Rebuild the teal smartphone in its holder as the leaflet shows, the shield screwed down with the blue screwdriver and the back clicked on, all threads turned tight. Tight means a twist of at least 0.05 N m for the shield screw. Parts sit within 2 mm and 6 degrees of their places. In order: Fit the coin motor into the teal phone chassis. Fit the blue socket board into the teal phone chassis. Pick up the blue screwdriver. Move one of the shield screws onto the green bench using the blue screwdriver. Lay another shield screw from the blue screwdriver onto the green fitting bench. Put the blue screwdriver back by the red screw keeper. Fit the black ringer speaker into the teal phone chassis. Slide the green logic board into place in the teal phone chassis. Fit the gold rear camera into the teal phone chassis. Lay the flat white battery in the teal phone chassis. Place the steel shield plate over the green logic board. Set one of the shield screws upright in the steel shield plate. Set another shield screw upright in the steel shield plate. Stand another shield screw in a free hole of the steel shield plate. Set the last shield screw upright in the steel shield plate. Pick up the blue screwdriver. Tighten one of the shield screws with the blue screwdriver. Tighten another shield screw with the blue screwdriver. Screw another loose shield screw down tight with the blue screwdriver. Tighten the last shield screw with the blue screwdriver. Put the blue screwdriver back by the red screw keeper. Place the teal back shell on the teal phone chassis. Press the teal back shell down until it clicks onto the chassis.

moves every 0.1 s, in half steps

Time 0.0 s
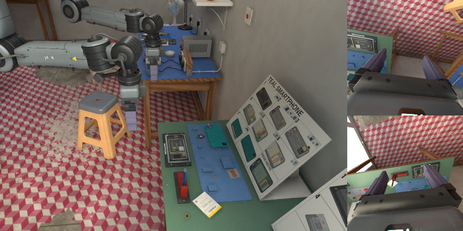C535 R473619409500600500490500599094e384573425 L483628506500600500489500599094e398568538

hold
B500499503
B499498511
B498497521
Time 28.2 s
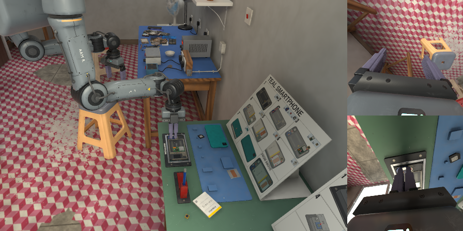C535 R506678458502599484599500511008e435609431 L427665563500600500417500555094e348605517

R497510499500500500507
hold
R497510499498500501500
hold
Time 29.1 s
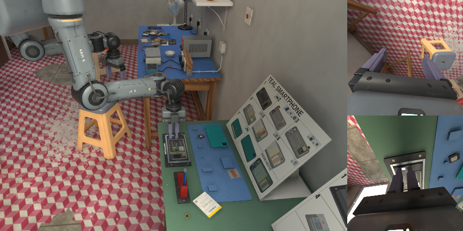C535 R506678458502599484599500511016e435609431 L427665563500600500417500555094e349605517

hold
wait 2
R496504499
R496492499
R496488499
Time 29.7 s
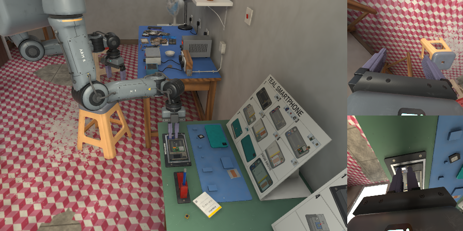C535 R506677458502599483599500511015e436609430 L427665563500600500417500555094e349605517

R499492498
hold
hold
hold
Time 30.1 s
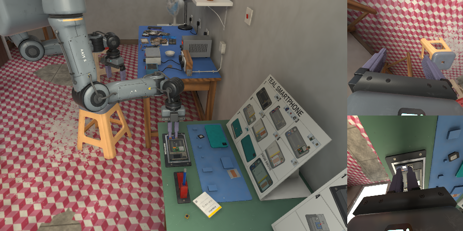C535 R506676458502599483599500511015e437609428 L427665563500600500417500555094e349605517

R498500501511500501497
R493502498522500503500
R489506498522500503500
R490506497517498500500
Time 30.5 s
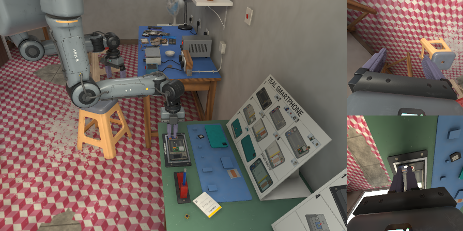C535 R504677458500600496599501511012e427610437 L427665563500600500417500555094e349605517

R497502497511498501497
hold
R500500500500500500497
hold
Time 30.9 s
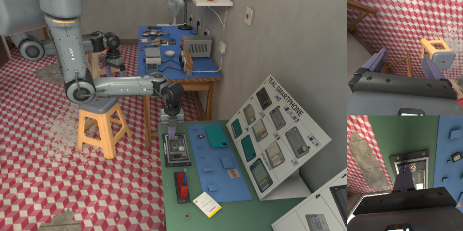C535 R504677458500600501599500512001e424609441 L427665563500600500417500555094e349605517

R500506500499500498497
R500510500
R500508500
hold
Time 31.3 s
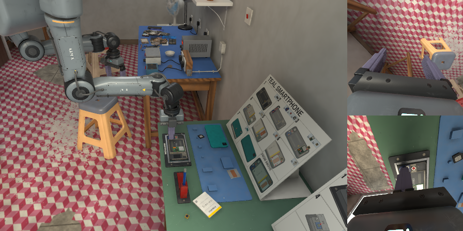C535 R504678458501600501599499512000e423609443 L427665563500600500417500555094e348605517

R501506496
hold
R500506494
hold
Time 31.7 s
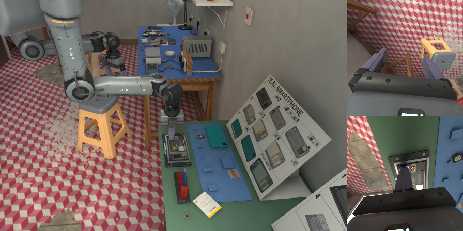C535 R504678457501600501599499512000e423609444 L427665563500600500417500555094e348605517

hold
hold
R499492496498502501535
R499482498
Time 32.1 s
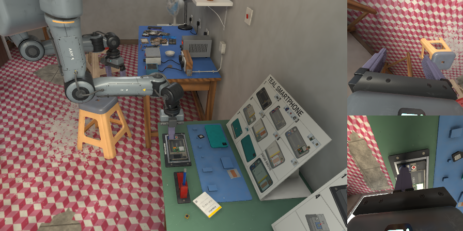C535 R504677457500600500599500511000e423609442 L427665563500600500417500555094e349605517

R500484500498500501500
hold
hold
hold
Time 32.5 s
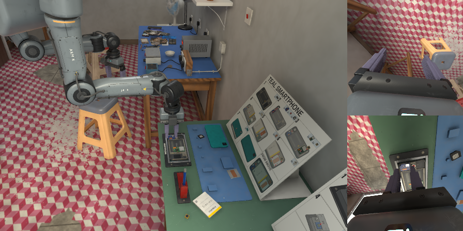C535 R504676457500600500599500511034e424610439 L427665563500600500417500555094e349605517

hold
hold
R501506502500500500497
R501512502500500500497
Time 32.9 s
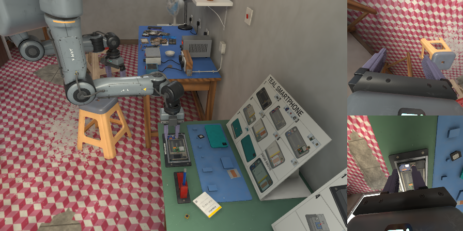C535 R504676457500600500599500511035e424610440 L427665563500600500417500555094e349605517

hold
hold
hold
R500502500500500500497
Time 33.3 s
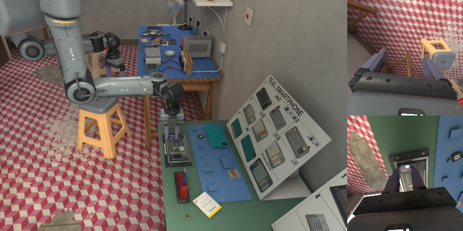C535 R504677457500600500599500511032e424609441 L427665563500600500417500555094e348605517

R501506502
R501508502500500500497
R500506500500500500497
R499504498
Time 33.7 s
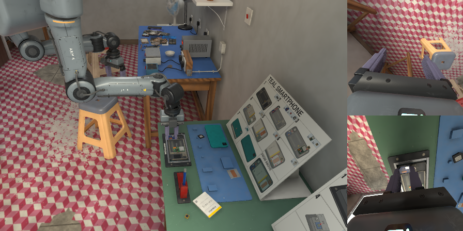C535 R504678457500600500599500511026e424609443 L427665563500600500417500555094e348605517

R501504496500500500497
hold
R499502496500500500497
R501502496
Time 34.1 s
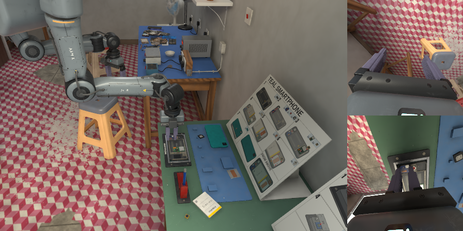C535 R504679457500600500599500511020e423609443 L427665563500600500417500555094e348605517

R501502496500500500497
hold
R503502497499500498497
hold
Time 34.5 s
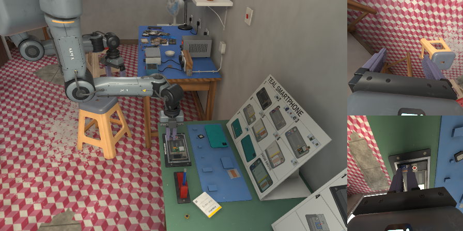C535 R503679457500600500599500511015e423609443 L427665563500600500417500555094e348605517

R505502496499500498497
hold
R506498498499500498497 L502494499
R506484498e497482499 L502482499e500482500
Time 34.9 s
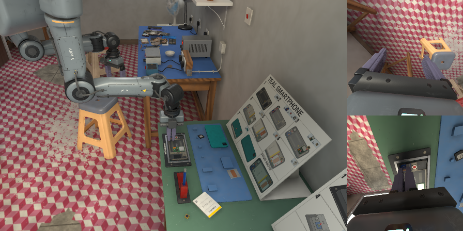C535 R504678456500600500599500511008e423609443 L427664563500600500417500555094e348605517

R504468501500500500497e496464501 L502466499e500464500
R500454500e497456499 L500454500e500456500
R498446501e501458489 L500448500e500458500
R500450500e499460492 L500452500e500458500
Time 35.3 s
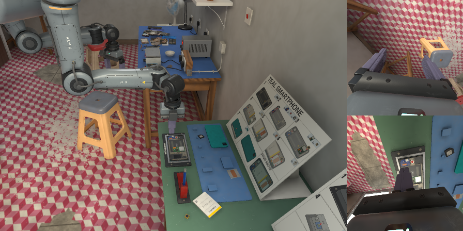C535 R504667456500600500599500511000e423601441 L427653563500600500417500555094e348597517

R502458499e498458501 L500458500e500458500
R499460503e498458505 L500460500e500458500
R498460501e499458503 L500460500e500458500
R500464500e497458510 L500464500e500458500
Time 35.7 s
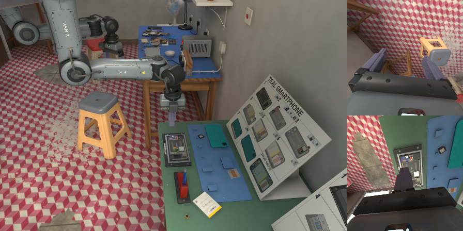C535 R504658456500600500599500511000e423591441 L427644563500600500417500555094e348587517

R502478499e495464516 L500478500e500466500
Re498482511
hold
hold
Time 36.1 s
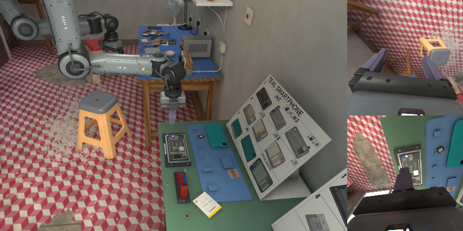C535 R504657457500600500599500511000e423586443 L427643563500600500417500555094e349582517

R499498498
L500498500
R501500491500500500540
R505502473500500500540
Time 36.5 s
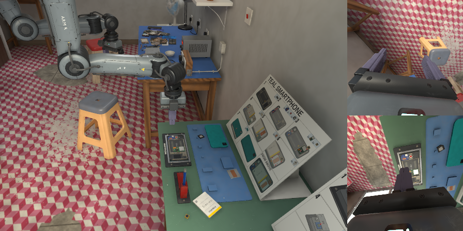C535 R504657455500600500599500511000e423587443 L427642563500600500417500555094e349583517

R508506451500500500540
R510508431500500500540
R512510418500500500540
R514510413499500498532
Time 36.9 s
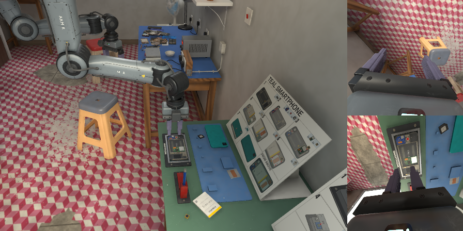C535 R507659439500600500599500511036e423586444 L427642563500600500417500555094e349583517

R516510410
R515510408
R517510408
R518510409
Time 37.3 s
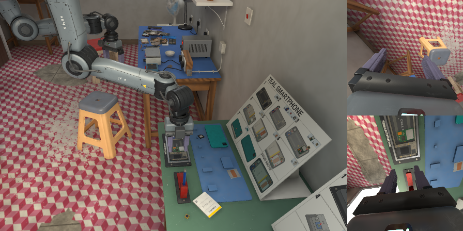C535 R510661418500600500599500511046e428587444 L427642563500600500417500555094e348583517

R516510412
R513510415
R510508425
R510506442
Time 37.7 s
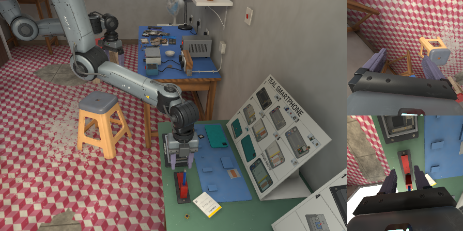C535 R513663401500600500599500511046e436586441 L427642563500600500417500555094e349583517

R508504461
R502502482
R501500496
hold
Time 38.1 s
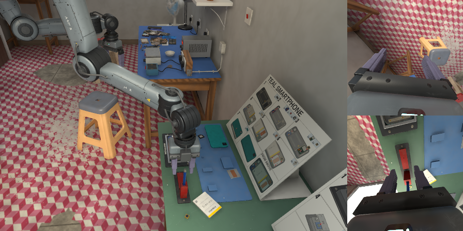C535 R514664397500600500599500511046e439586439 L427642563500600500417500555094e349583517

hold
R502500480
R504500463
R507500453
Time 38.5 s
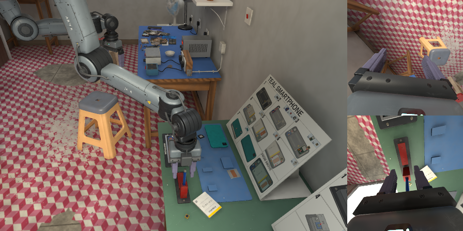C535 R514664392500600500599500511046e440586438 L427642563500600500417500555094e349583517

R506502456500498500484
R504508469
R500514483
R501510496
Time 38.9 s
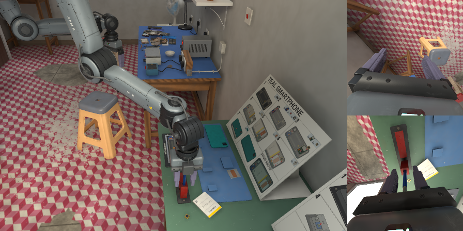C535 R515666386500600500599500512033e444585435 L427642563500600500417500555094e349583517

hold
hold
R500500500500500500470
hold
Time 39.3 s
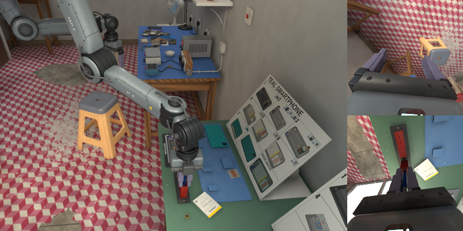C535 R515666386500600500599500512009e445585435 L427642563500600500417500555094e349583517

hold
hold
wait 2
R500478500
R500456500
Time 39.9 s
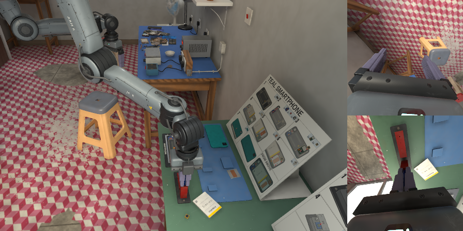C535 R515664386500600500599500512007e444585435 L427642563500600500417500555094e349583517

R500444500
R499442503
R498450513500492500500
R498462532500480500500
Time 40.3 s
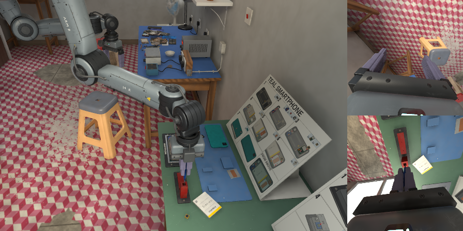C535 R515652387501600500599499514007e439586433 L427642563500600500417500555094e349583517

R499478564501462502500
R497494590501446502500
R494500601500440500500
R496500605502438499500
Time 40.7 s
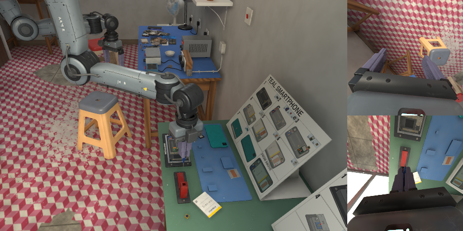C535 R514649405500600499587500549007e430587434 L427642563500600500417500555094e349583517

R498498604502436499500
R497498602500436500500
R495500603500438500500
R495498603502438499500
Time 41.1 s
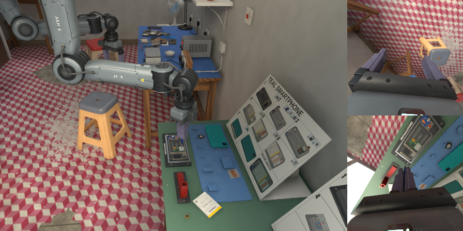C535 R513649428500600499554501584007e424587435 L427642563500600500417500555094e349583517

R496498605502436499500
R497500602500436500500
R497506596500438500500
R497510584500448500500
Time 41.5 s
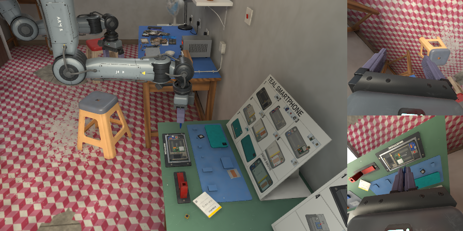C535 R512649451501600499507501600007e424587434 L427642563500600500417500555094e349583517

R498512556503494501500
R501512527503546501500
R501514515500568500500
R499516509500570500500
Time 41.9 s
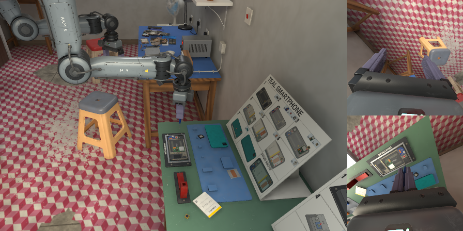C535 R512652459500600500527500596007e426587436 L427642563500600500417500555094e349583517

R499516504500570500500
R501518504500570500500
R503520501499570498500
R500520500500570500500
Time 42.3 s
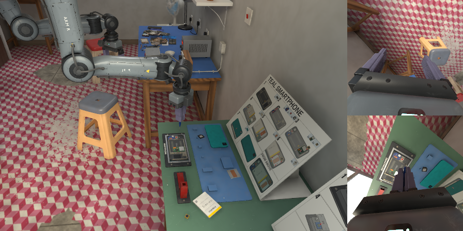C535 R512656460500600500573500568007e427587439 L427642563500600500417500555094e348583517

R498520501500570500500
R500520500500568500500
R500518500500560500500
R500514500498548501500
